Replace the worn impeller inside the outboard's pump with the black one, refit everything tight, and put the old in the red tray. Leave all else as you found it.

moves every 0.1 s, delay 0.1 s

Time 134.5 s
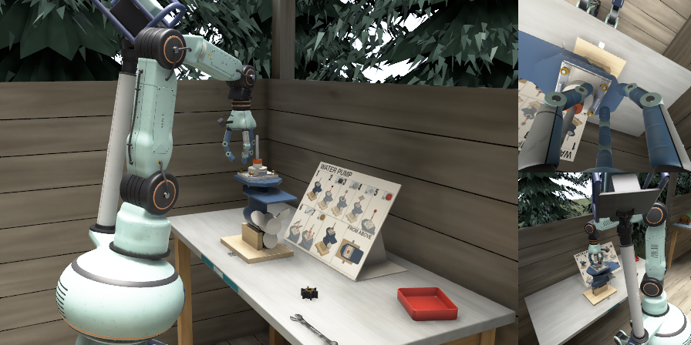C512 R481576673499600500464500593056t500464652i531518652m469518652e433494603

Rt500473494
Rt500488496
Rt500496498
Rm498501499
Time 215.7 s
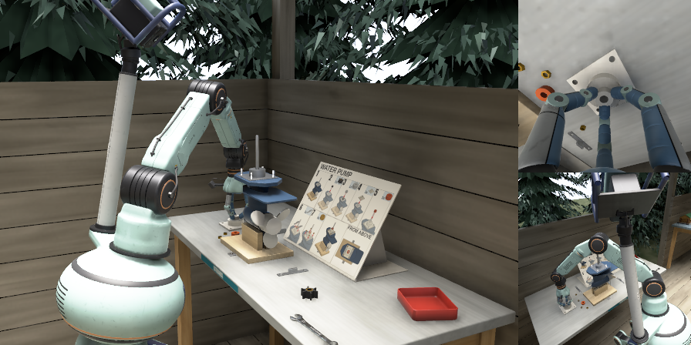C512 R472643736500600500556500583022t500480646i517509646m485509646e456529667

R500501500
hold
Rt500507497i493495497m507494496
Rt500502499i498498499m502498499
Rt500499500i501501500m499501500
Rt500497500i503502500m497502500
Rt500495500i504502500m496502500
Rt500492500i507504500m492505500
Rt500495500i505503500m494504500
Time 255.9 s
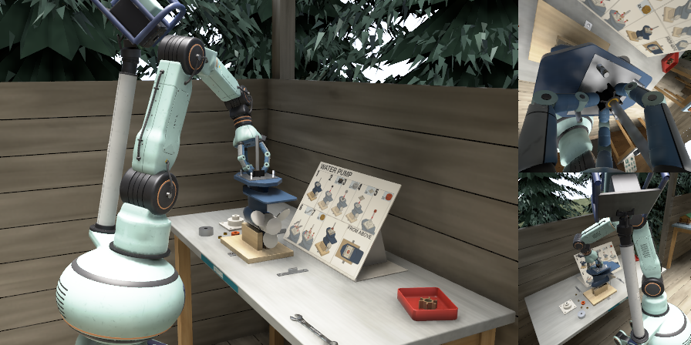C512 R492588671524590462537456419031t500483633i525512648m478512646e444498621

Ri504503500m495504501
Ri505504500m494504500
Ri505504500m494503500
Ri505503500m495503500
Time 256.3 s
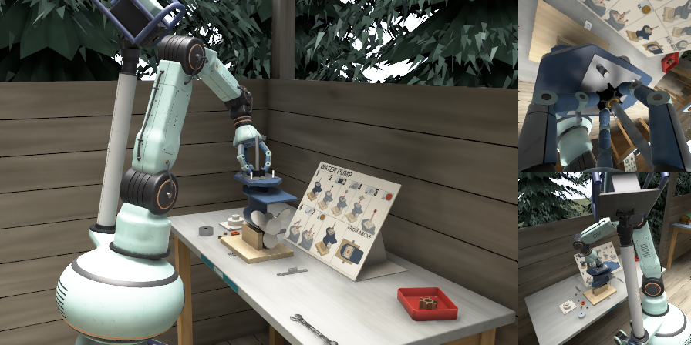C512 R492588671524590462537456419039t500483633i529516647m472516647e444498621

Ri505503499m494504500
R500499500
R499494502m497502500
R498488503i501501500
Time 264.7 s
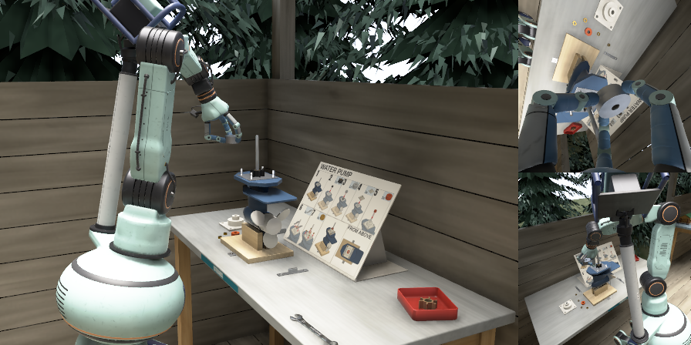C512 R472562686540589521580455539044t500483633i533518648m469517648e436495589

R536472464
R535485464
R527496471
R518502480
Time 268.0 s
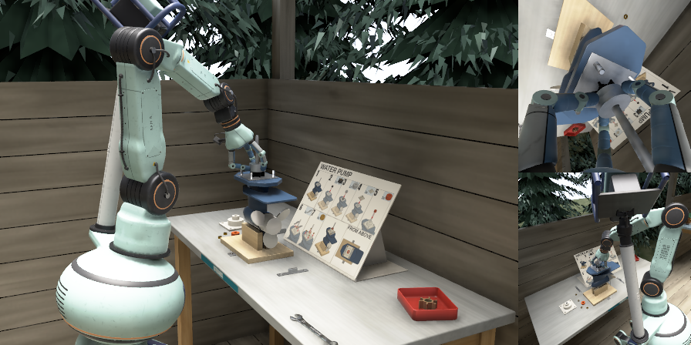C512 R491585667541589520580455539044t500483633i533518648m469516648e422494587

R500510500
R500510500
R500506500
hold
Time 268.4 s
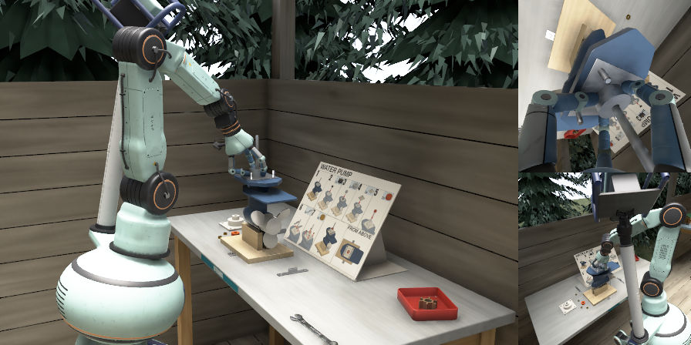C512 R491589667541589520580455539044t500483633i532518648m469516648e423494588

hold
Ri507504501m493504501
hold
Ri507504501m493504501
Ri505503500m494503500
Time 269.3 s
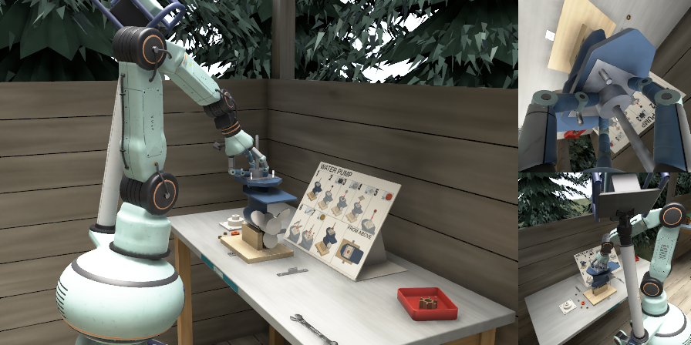C512 R491589667541589520580455539058t500483633i542523648m459522648e423494589

hold
R499494499
R497488498
R496485498
R494482498i500501499m500501499
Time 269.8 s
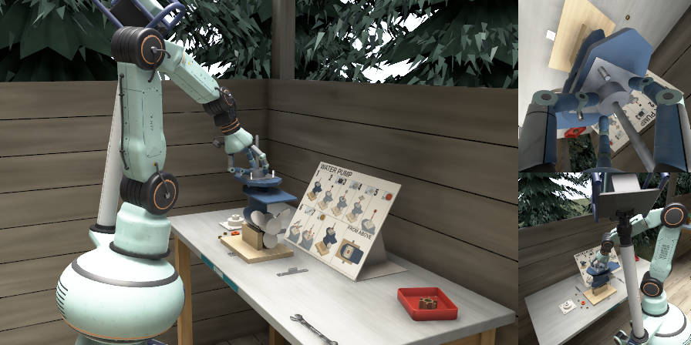C512 R490585666541589520580454539059t500483633i542523648m458523648e421495586

R488478497498498502500
R481473498496496504500
R472465501494492506500
R467459506491488508500
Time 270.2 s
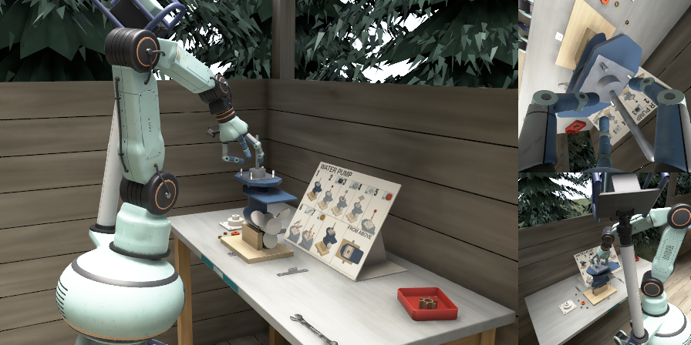C512 R485577665538591519580458542060t500483633i542524647m458524647e420496580

R469462515487483512500m500501500
R477473523485480515500
R494491530486478517500
R512510531488479517500
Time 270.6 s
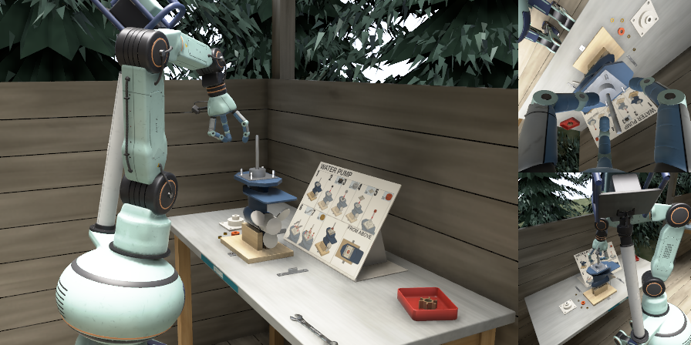C512 R472561670520597510572479566060t500483632i542524647m458524647e428495583

R526526523493485512500
R532532513497492507500
R527527505499496503500
R519520502
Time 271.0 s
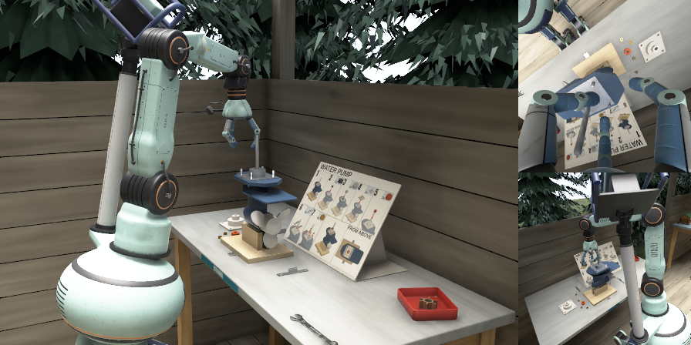C512 R480570680501600500557500582060t500483632i542524647m458524647e436494606

R510510501500500499500
hold
hold
hold
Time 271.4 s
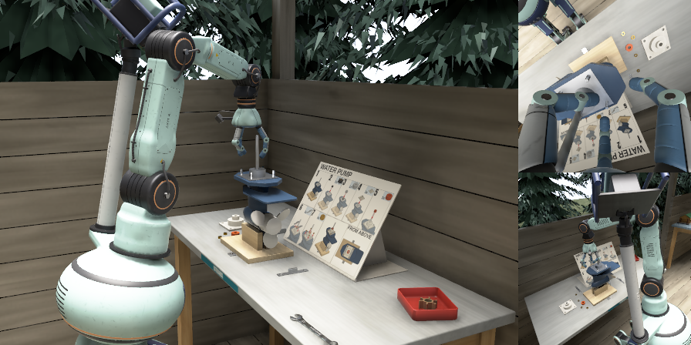C512 R485575681500600499556501583060t500483632i542524647m458524647e438495610

Rt500497503i501501500m498501500
Rt500483512i508505502m491505502
Rt500459517i517510502m483510502
Rt500448512i524514500m476514500
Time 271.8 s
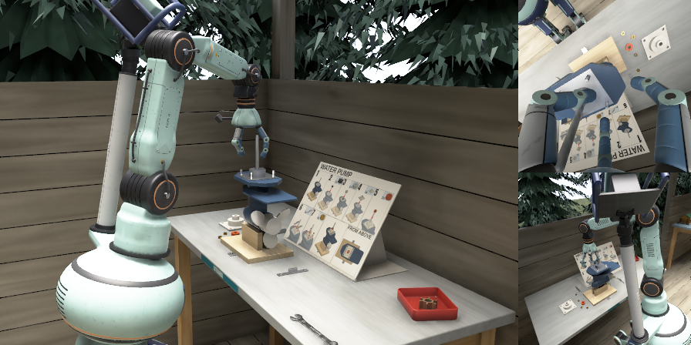C512 R485575681500600499556500583075t500473641i547527648m453527648e438495610

Rt500456502m483510499
Ri512507497m488507497
Rt500489497i506503498m494503498
hold
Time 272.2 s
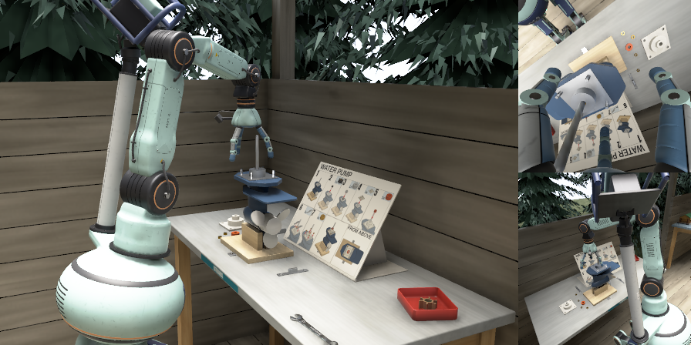C512 R485575681500600499556500583142t500422648i569540647m432540647e438495610

Rt500497499
Rt500499500i499500500m501500500
R499501502t500513500i489494500m510494500
R498501506t500513500m510494500
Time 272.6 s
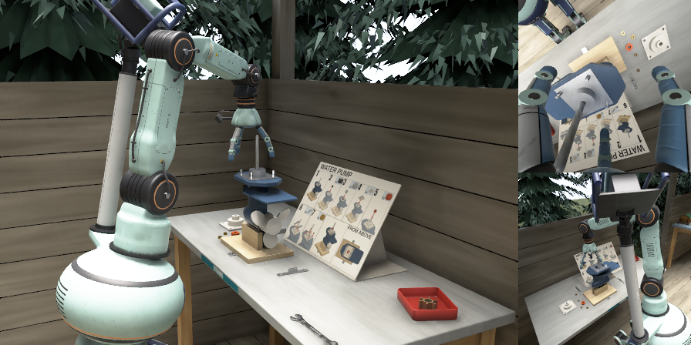C512 R485575681500600499556500583142t500419647i570540647m430540647e438495610

R497502511t500510499i491495499m509494499
R496504515t500506499i491495499m509495499
R494505519t500505500i490494500m510494500
R492506522t500505500i489494500m511494500
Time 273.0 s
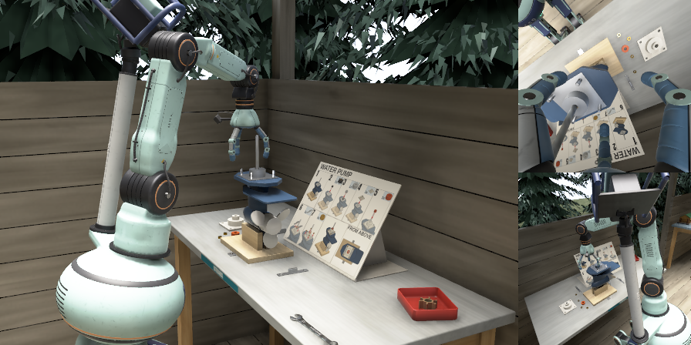C512 R484577686500600499556500583114t500434647i556532646m444532646e440495612

R490510526t500506500i489494500m511494500
R490514528t500508500i489494500m511494500
R491517528t500508500i489494500m511494500
R492520527t500509500i490494500m511494500
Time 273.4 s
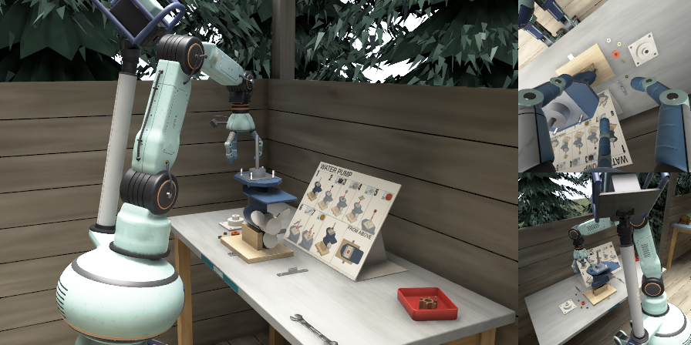C512 R479583699500600499556501583085t500443647i541524647m459524646e444498623

R493523524t500509500i490494500m510494500
R494525523t500509500i490494500m510494500
R494527523t500511500i490494500m510494500
R495528522t500512500i496497500m504497500
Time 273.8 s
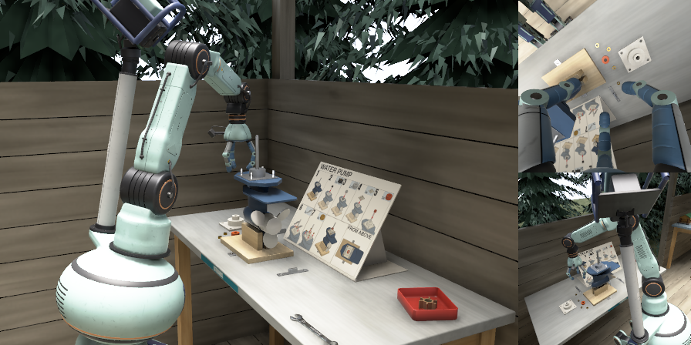C512 R476592708500600499556501583063t500453647i531518647m469518647e447501630

R496527520t500512500i496497500m504498500
R497528519t500512500i497498500m503498500
R497529519t500502499i496498499m504498499
R498530519t500504498i491495497m509495497
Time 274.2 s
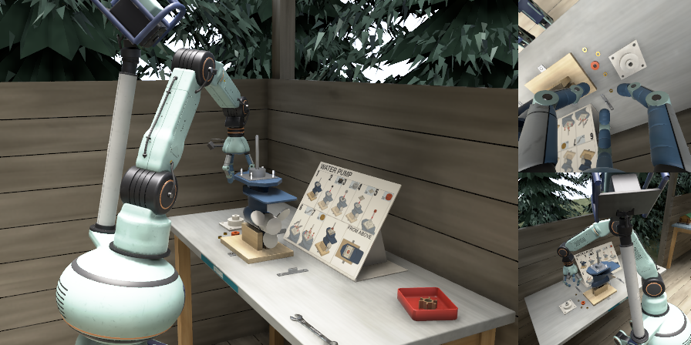C512 R474605717500600499556501583044t500468647i525514647m475515647e449506640

R498529518t500503499i498499499m502499499
R498530518t500508499i495497498m505497498
R498530517t500510498i492496497m508495497
R499530517t500498501i501501501m499501501
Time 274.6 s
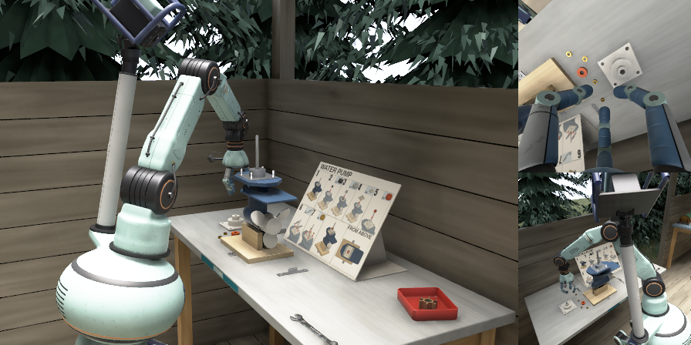C512 R473618725500600499556501583032t500473645i520511644m480511644e452513651

R499528516t500497502i506504503m494504503
R499526514
R500522512
R500518510
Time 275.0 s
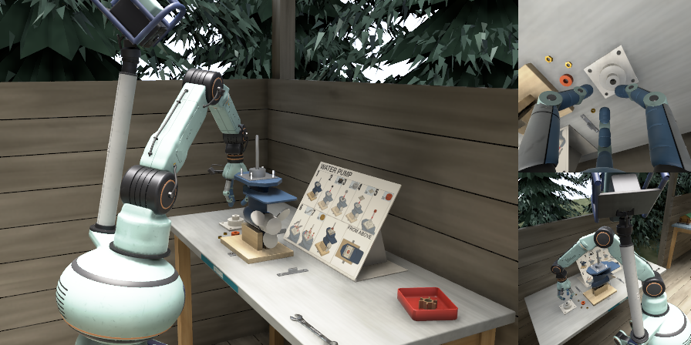C512 R473631733500600499556501583039t500472647i523514647m477514647e454522662

R500514507m499500500
R500510505
R500506503
hold
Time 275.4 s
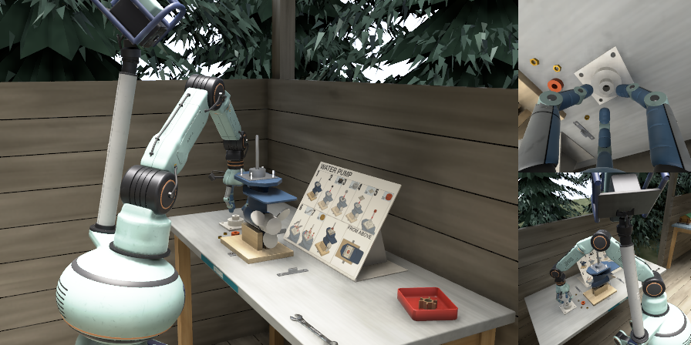C512 R473636735500600499556501583040t500472647i524514647m476514647e455525664

hold
hold
hold
R499507501501499500500
R499515502501498500500
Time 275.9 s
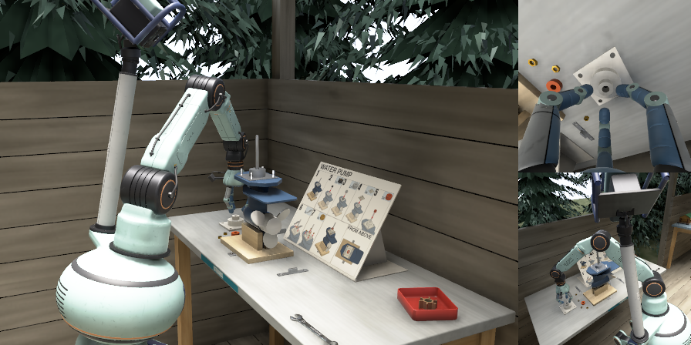C512 R473636735500600500556500583040t500472647i524514647m476514647e455525665

R499517501
R500514501500499500500
R500508500
hold
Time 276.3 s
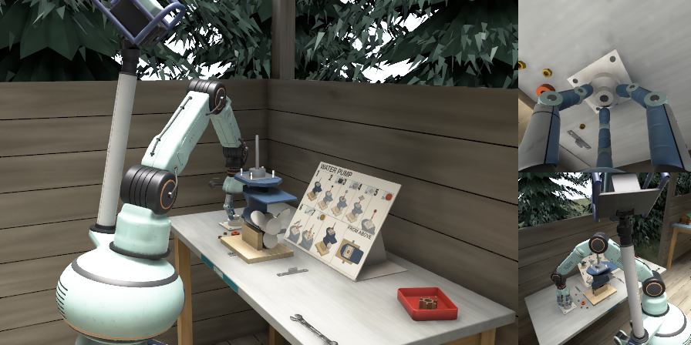C512 R472643736500600500554500584040t500472647i524514647m476514647e455528667

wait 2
Rt500505500i496497500m504498500
hold
Rt500505500i495497500m504498500
Rt500505500i495497500m504497500
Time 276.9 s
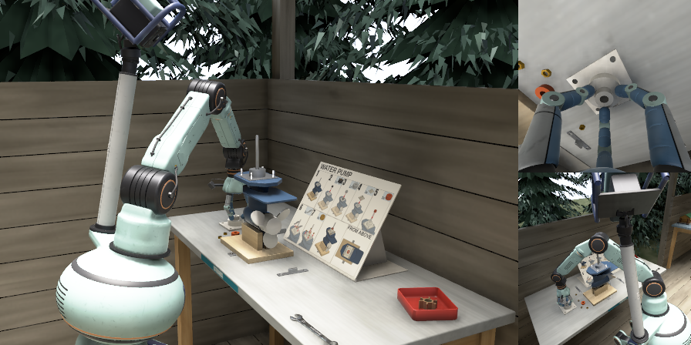C512 R472643736500600500554500584032t500476647i521512647m479512647e455528667

Rt500505500i495497500m504497500
Rt500505500i495497500m504497500
Rt500500499i499500500m505498500
Rt500503499i497498498m502499499
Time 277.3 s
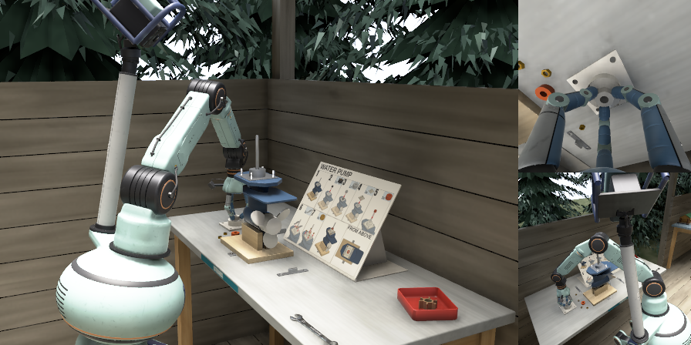C512 R472643736500600500554500584025t500479647i517510648m483510647e455528667

Rt500506497i493495496m506497497
Rt500509497i490494495m508496496
R500498500t500508497
R500493500
R500489500m507495496
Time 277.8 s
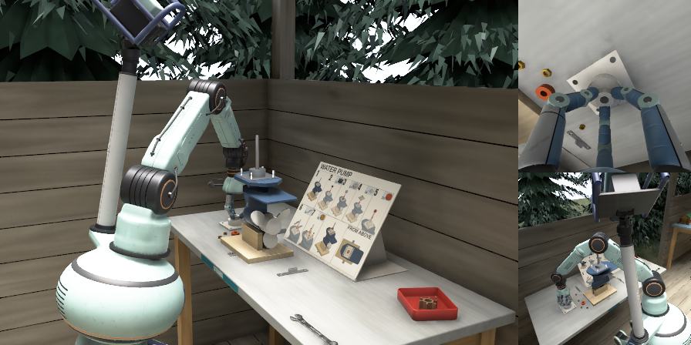C512 R472642736500600500554500584022t500481647i517510647m483510647e455528667

R500488500
R501483497
R503475491t500508497i490493495m509494496
R505463484t500509496i489492494m510494495
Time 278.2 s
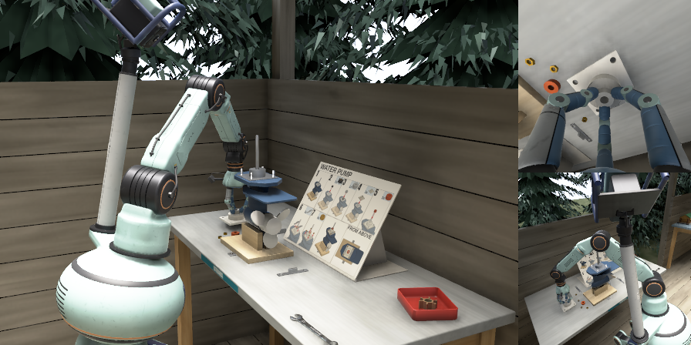C512 R473636735500600500554500584022t500481647i516510647m483510646e455525665

R507451478i488492494m511493495
R508442474
R508439473
R507440473
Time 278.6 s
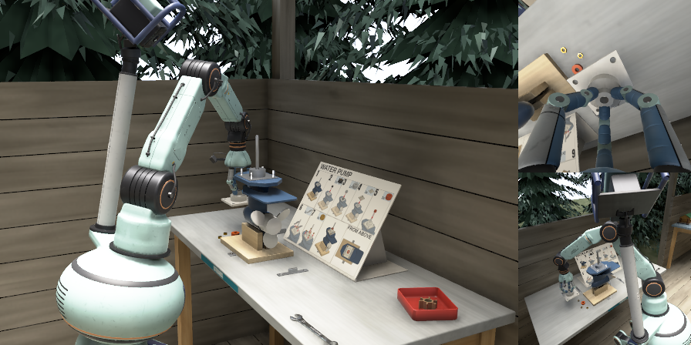C512 R476613725500600501554499584022t500481647i516510647m483509646e453514652

R508440473
R508439472
R507440472
R508439470499501500500
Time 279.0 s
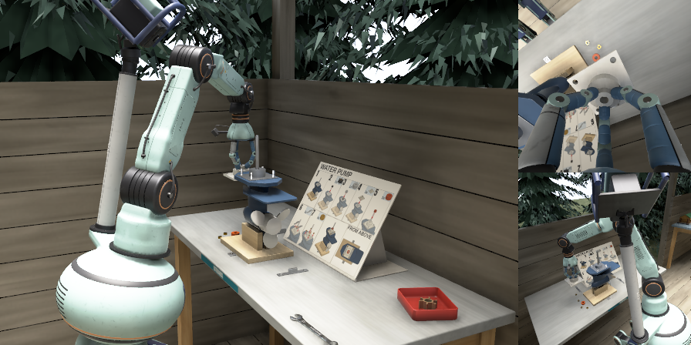C512 R479587713500600501554499584022t500481647i516510647m483509646e449504636

R508441470
R508441469
R508443468
R509445463
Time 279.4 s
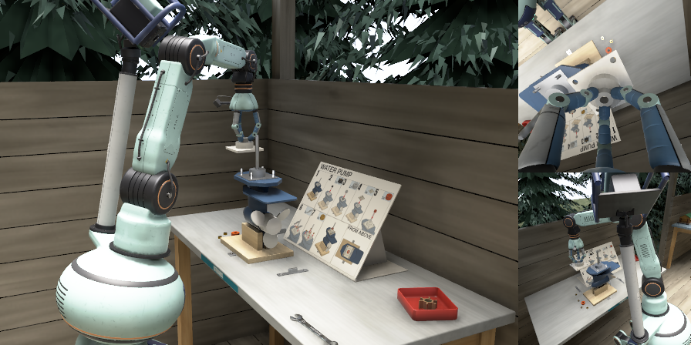C512 R483561700500600501555499584022t500481647i516510647m483509646e444498622

R512449458499501500500
R515461453
R518481451499501500500
R518495455
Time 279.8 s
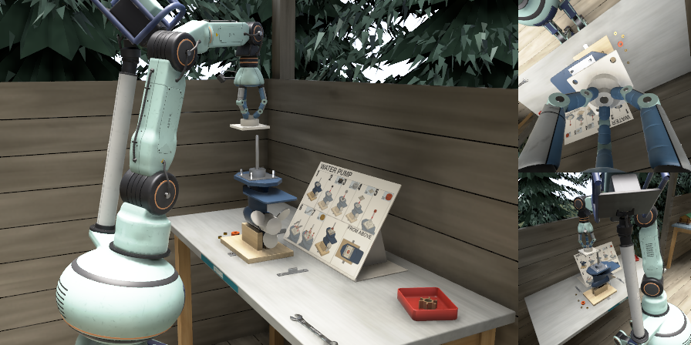C512 R489542681500600501555499583022t500481647i516510647m483509646e439495611

R514503468
R510505482
R504503493
hold
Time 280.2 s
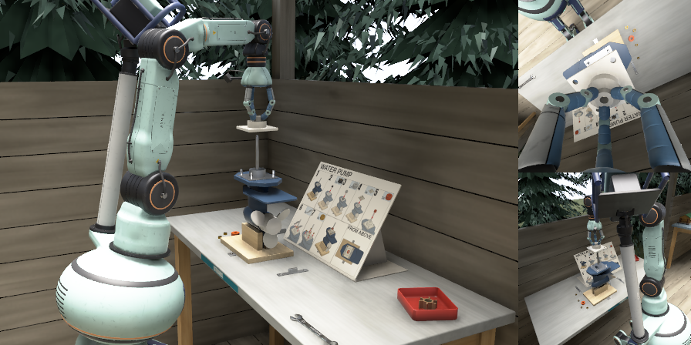C512 R494543669500600501556499583022t500481647i516510647m483509646e434494606

hold
Ri489492494
hold
hold
R501506501499500500500
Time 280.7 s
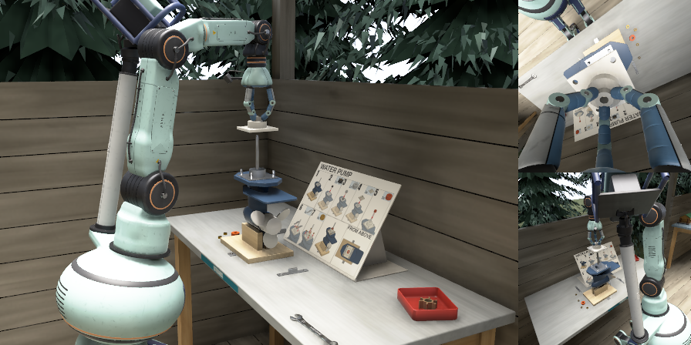C512 R494543668500600500556500583022t500481647i516509647m483509646e434494606

R501512501498500500500
R501513501
R500511500
R499509500
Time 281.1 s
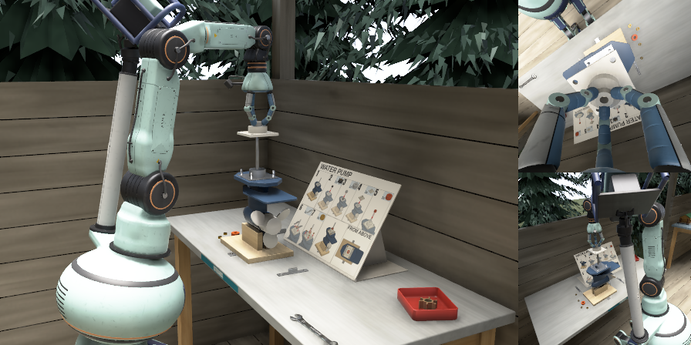C512 R495548669500600498556501583022t500481647i516509647m483509646e435494606

R500509500
R500509500
R500509500
R500509500
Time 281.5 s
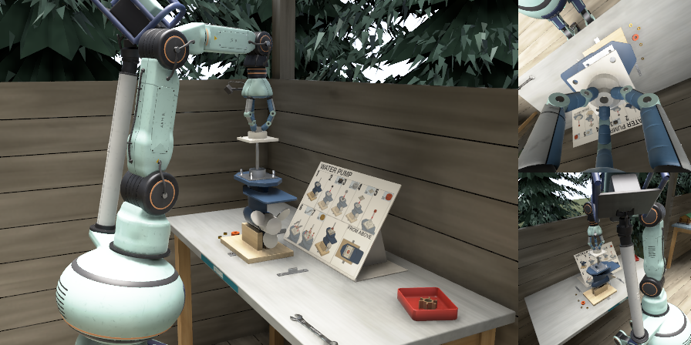C512 R494552669500600498556501583022t500481647i516509647m483509646e435494606

R500510500
R500510500
R500509500
R500505500
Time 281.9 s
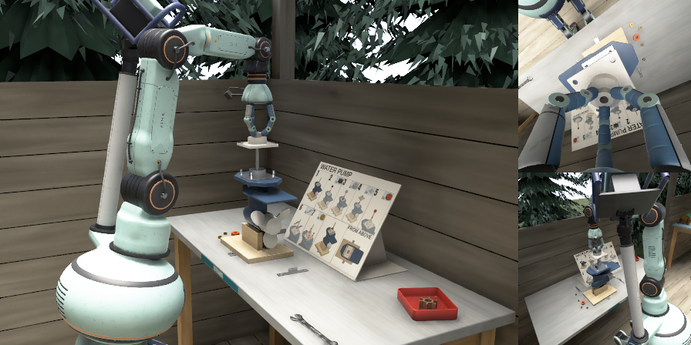C512 R494557669500600498556501583022t500481647i516509647m484509646e434494606

hold
hold
R500509500
R500520500
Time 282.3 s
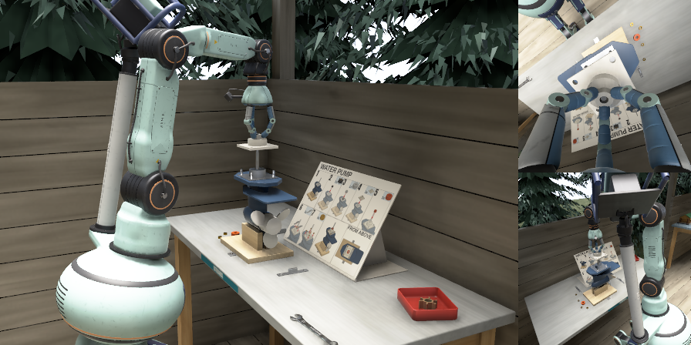C512 R494558669500600499556501583022t500481647i516509647m484509646e434494606

R500527500i490493495m510493494
R500529500
R500527500
R500522500
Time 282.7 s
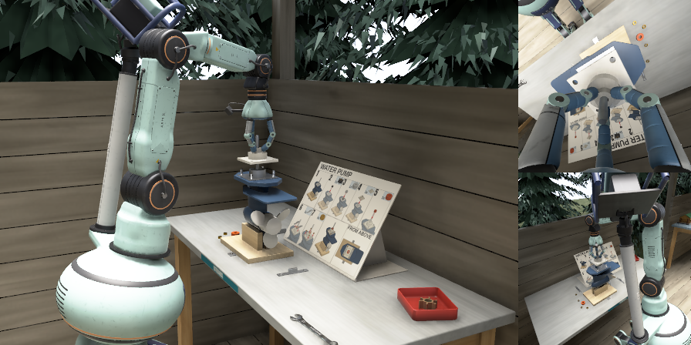C512 R494570669500600498556501583022t500481647i516509647m484509646e435494607

R500515500
R500510500
R500509500
R500509500
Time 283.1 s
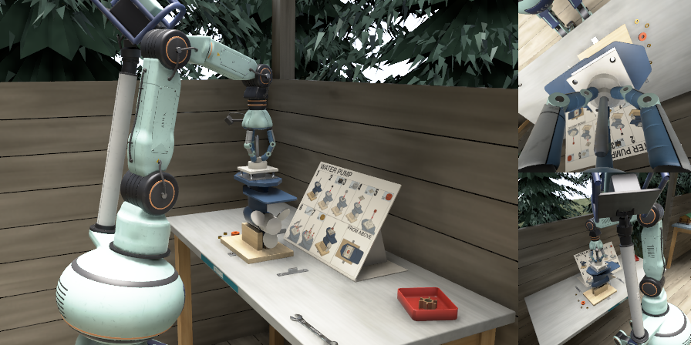C512 R494576669500600498556501583022t500481647i516509647m484509646e436494607

R500510500
R500510500
R500506500
hold
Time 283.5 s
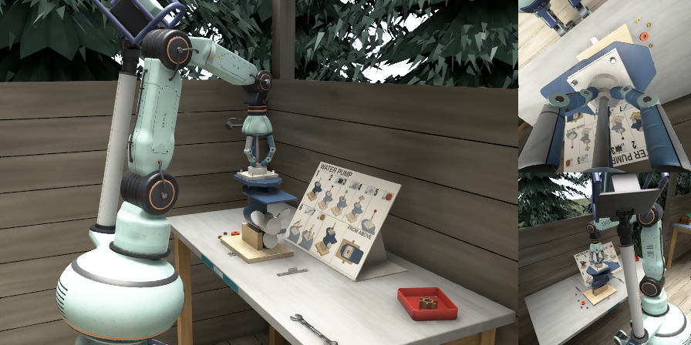C512 R494580669500600498556501583022t500481647i516509647m484509646e436495608

hold
Rt500505498i495496498m505497498
Rt500499500i499500500m501500500
Rt500498500i502501500m498501500
Rt500496500i504502500m497502500
Rt500492500i508504500m493504500
hold
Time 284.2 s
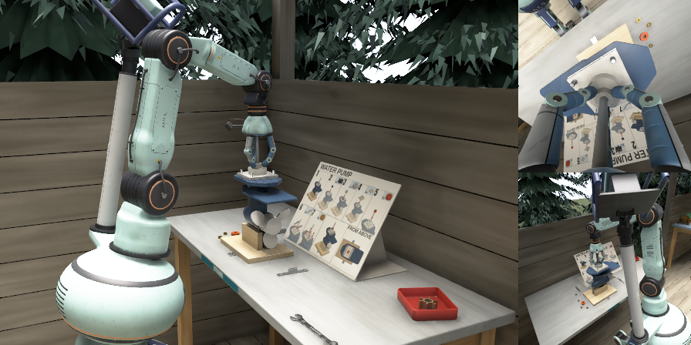C512 R494580669500600499556501583028t500477647i519511647m481510646e436495608

Rt500496500i504503500m496503500
hold
hold
hold
R500493500t500498500i502501500m498501500
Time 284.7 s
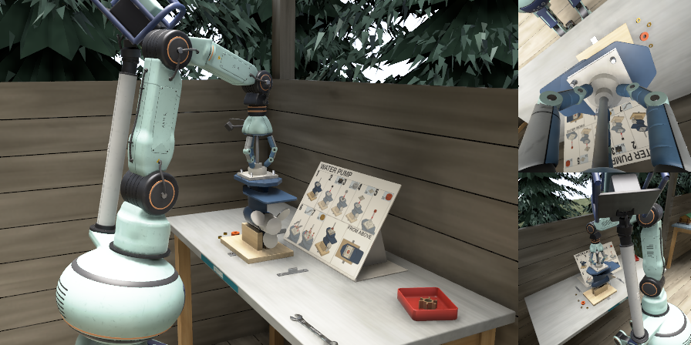C512 R494580669500600498556501583040t500472647i524514647m476514646e436495608

R500485500
R500481500
R500480500
R500481500
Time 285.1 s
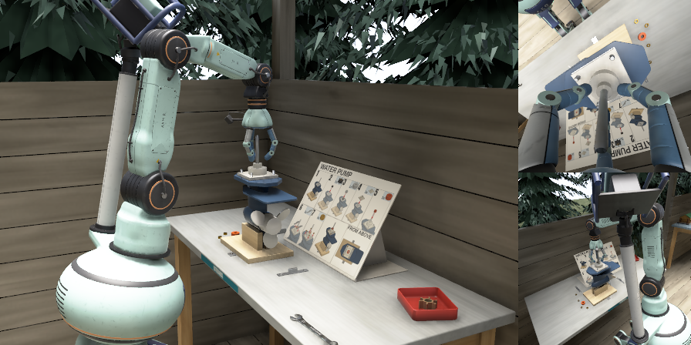C512 R494574669500600499556501583044t500470647i526515647m474515646e436494607

R500480500
R500480500
R500480500
R500481500
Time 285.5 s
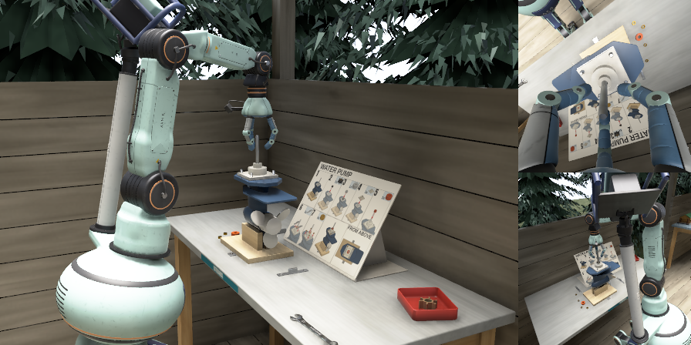C512 R494565669500600499556501583044t500470647i526515647m474515646e435494606

R500481500
R500480500
R499481502
R492484513
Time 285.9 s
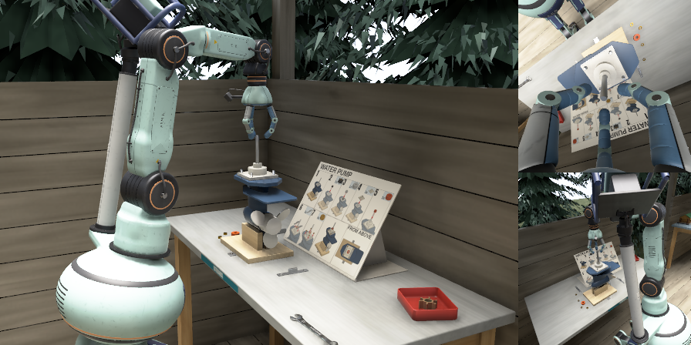C512 R494556669501600499556501583044t500470647i526515647m474515646e434494606

R484489525
R476506536
R471524542
R472540540501500501500
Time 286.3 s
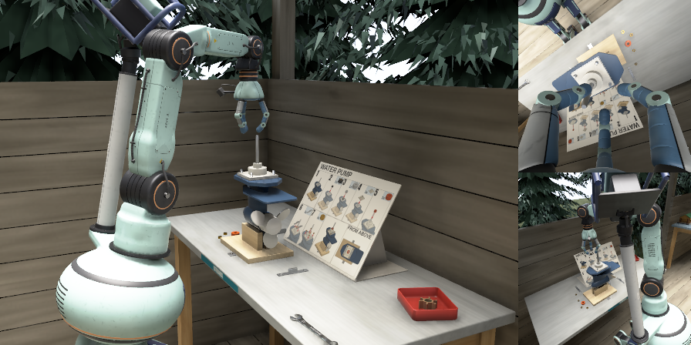C512 R486556681501600498556501583044t500470647i526515647m474515646e437495608

R476550536
R481556529
R485559525
R489561521
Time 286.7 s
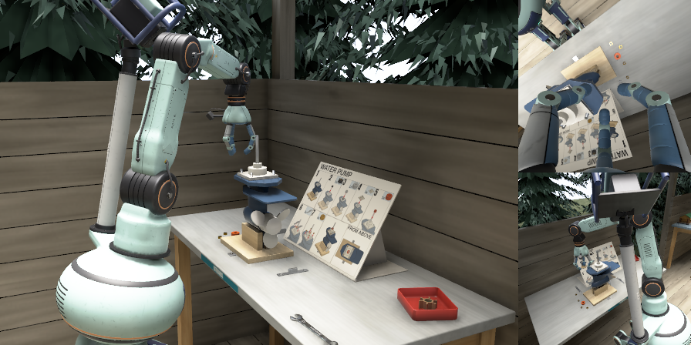C512 R476578696500600498556502583044t500470647i526515647m474515646e442496617

R492563518
R495564514502500500500
R497566512
R499567510
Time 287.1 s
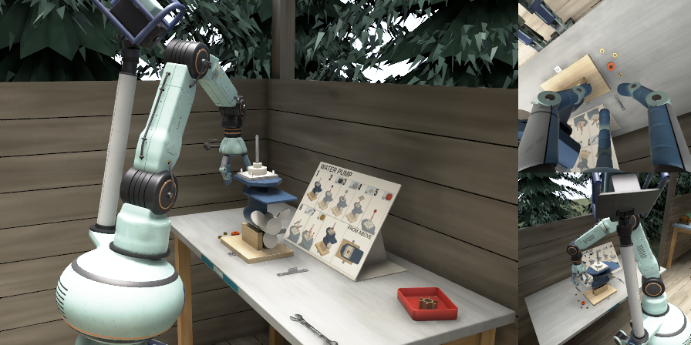C512 R472605703500600499556501583044t500470647i526515647m474515646e446501629

R501567509
R503563506
R504556504
R503544503
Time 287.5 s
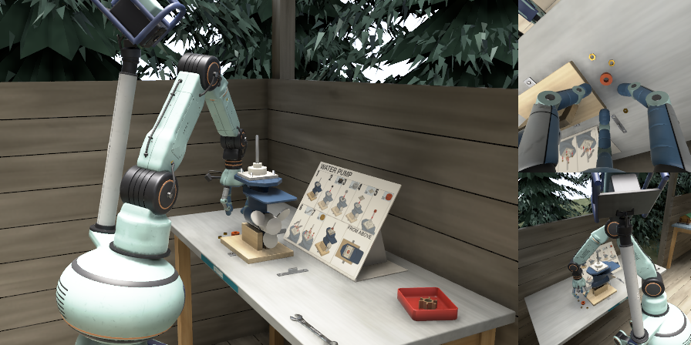C512 R473633707500600499556501583044t500470647i526515647m474515646e453509645

R502530502
R501515500
R501504499
hold
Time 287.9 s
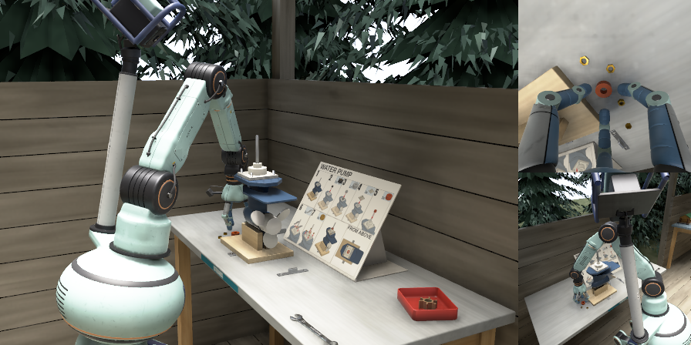C512 R473644708500600499556501583044t500470647i526515647m474515646e456516652

hold
hold
R500508499
R501515499
R501517499
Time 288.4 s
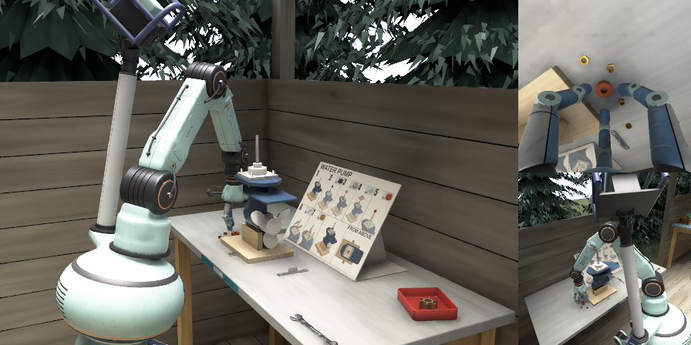C512 R473645707500600500556500583044t500470647i526515647m474515646e457516653

R500513499
R500507500501500500500
hold
hold
